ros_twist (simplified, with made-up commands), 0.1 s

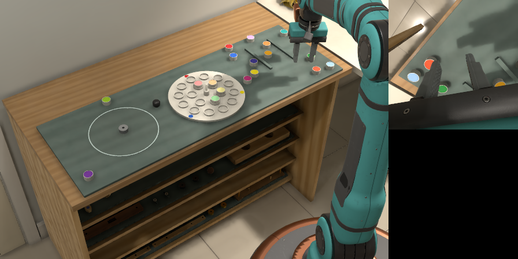R 597 -154 87, 0 1 -100, 35 94 1, 40. Camera -590 687 1123, 68 -26 -69, -38 -93 -2

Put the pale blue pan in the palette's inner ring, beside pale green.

twist: {linear: {x: 0.012, y: -0.238, z: -0.024}, angular: {x: 0.00, y: 0.00, z: 0.00}}
gripper: {position: 0.040}
